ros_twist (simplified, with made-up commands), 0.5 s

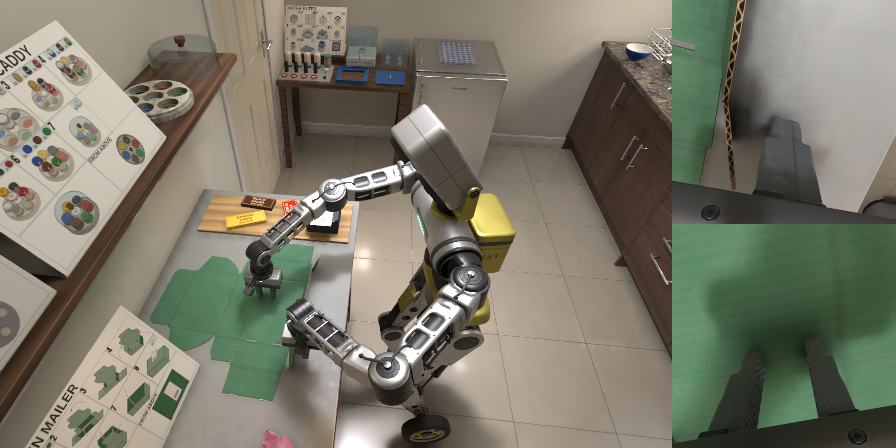R 573 -28 15, 0 0 -100, 98 -20 0, 32. L 454 205 41, 0 0 -100, -98 21 0, 0. Base. Camera 416 799 1156, -6 -70 -71, -100 9 0

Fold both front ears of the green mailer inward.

right_twist: {linear: {x: 0.000, y: 0.000, z: 0.000}, angular: {x: 0.00, y: 0.00, z: 0.00}}
right_gripper: {position: 0.032}
left_twist: {linear: {x: 0.117, y: 0.007, z: -0.008}, angular: {x: 0.00, y: 0.00, z: -0.06}}
left_gripper: {position: 0.061}
cmd_vel: {linear: {x: 0.000, y: 0.000}, angular: {z: 0.002}}
